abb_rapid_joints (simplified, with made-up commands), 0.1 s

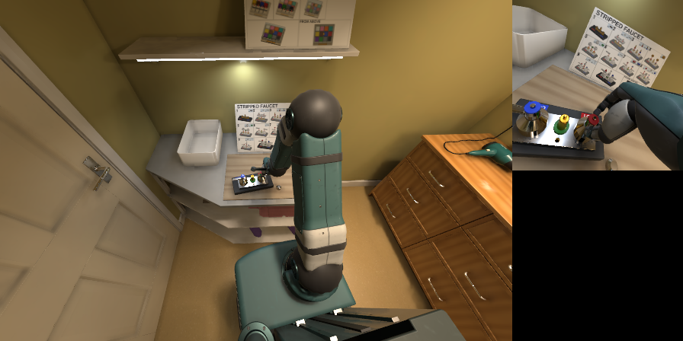R joints 2 31 131 -22 24, 545 9 108, 10 24 -97, 93 -36 1, 14, tips 15 26 125, 15 68 125, 6 43 72. Torso joints 655. Base. Head -12 52. Camera 14 157 821, 61 -13 -78, -21 -98 0
MoveAbsJ [2.2,31.2,130.7,-22.0,23.6], v10, fine, tool0;
g_MoveTo 14.0;
Set_thumb [14.7,26.2,124.7];
Set_index [15.4,67.5,125.0];
Set_middle [6.5,43.0,72.0];
Set_torso [655.4];
Set_base [0.0,0.0,0.0];
Set_head [-12.1,51.6];

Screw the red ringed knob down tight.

MoveAbsJ [0.5,30.5,127.6,-15.4,0.1], v300, fine, tool0;
g_MoveTo 13.8;
Set_thumb [14.9,26.3,124.7];
Set_index [15.3,67.3,125.0];
Set_middle [6.5,43.0,74.0];
